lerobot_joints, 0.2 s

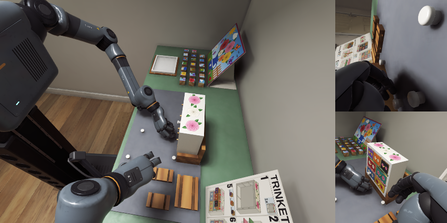R joints 94 97 -126 120 -31 18 142, 454 -178 239, -20 37 -91, 88 48 1, 74, tips 17 1 124, 28 92 125, 6 92 125, -13 40 66. L joints 29 50 -73 94 -18 -13 14, 558 85 35, 71 5 -70, -8 100 0, 32, tips 17 -23 124, 26 -71 125, 6 -71 125, -13 -40 67. Torso joints 747. Base. Camera 547 -357 719, -1 64 -77, 100 4 2
{"right_j1.pos": 93.6, "right_j2.pos": 97.0, "right_j3.pos": -125.9, "right_j4.pos": 120.1, "right_j5.pos": -31.3, "right_j6.pos": 17.9, "right_j7.pos": 142.4, "right_grip.pos": 77, "right_thumb_x.pos": 16.8, "right_thumb_y.pos": 1.4, "right_thumb_z.pos": 124.1, "right_index_x.pos": 27.7, "right_index_y.pos": 91.9, "right_index_z.pos": 124.9, "right_middle_x.pos": 5.6, "right_middle_y.pos": 91.8, "right_middle_z.pos": 124.9, "right_ring_x.pos": -13.1, "right_ring_y.pos": 40.1, "right_ring_z.pos": 66.3, "left_j1.pos": 28.7, "left_j2.pos": 50.3, "left_j3.pos": -72.7, "left_j4.pos": 94.5, "left_j5.pos": -17.8, "left_j6.pos": -13.0, "left_j7.pos": 14.3, "left_grip.pos": 33, "left_thumb_x.pos": 16.7, "left_thumb_y.pos": -22.8, "left_thumb_z.pos": 124.1, "left_index_x.pos": 25.7, "left_index_y.pos": -71.3, "left_index_z.pos": 124.9, "left_middle_x.pos": 5.6, "left_middle_y.pos": -71.2, "left_middle_z.pos": 124.5, "left_ring_x.pos": -13.1, "left_ring_y.pos": -40.4, "left_ring_z.pos": 66.5, "t1.pos": 746.9, "forward.pos": 0.0, "left.pos": 0.0, "turn_left.pos": 0.0}

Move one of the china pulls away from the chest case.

{"right_j1.pos": 93.5, "right_j2.pos": 96.9, "right_j3.pos": -125.8, "right_j4.pos": 120.0, "right_j5.pos": -31.2, "right_j6.pos": 17.9, "right_j7.pos": 142.3, "right_grip.pos": 77, "right_thumb_x.pos": 17.0, "right_thumb_y.pos": 2.0, "right_thumb_z.pos": 124.1, "right_index_x.pos": 27.8, "right_index_y.pos": 92.6, "right_index_z.pos": 124.9, "right_middle_x.pos": 5.6, "right_middle_y.pos": 92.0, "right_middle_z.pos": 124.9, "right_ring_x.pos": -13.3, "right_ring_y.pos": 39.8, "right_ring_z.pos": 66.1, "left_j1.pos": 28.2, "left_j2.pos": 49.6, "left_j3.pos": -72.3, "left_j4.pos": 93.4, "left_j5.pos": -18.1, "left_j6.pos": -12.5, "left_j7.pos": 14.1, "left_grip.pos": 33, "left_thumb_x.pos": 16.8, "left_thumb_y.pos": -22.7, "left_thumb_z.pos": 124.0, "left_index_x.pos": 25.4, "left_index_y.pos": -71.4, "left_index_z.pos": 124.8, "left_middle_x.pos": 5.6, "left_middle_y.pos": -71.5, "left_middle_z.pos": 125.2, "left_ring_x.pos": -13.2, "left_ring_y.pos": -40.4, "left_ring_z.pos": 66.7, "t1.pos": 746.9, "forward.pos": -0.1, "left.pos": 0.0, "turn_left.pos": 0.0}
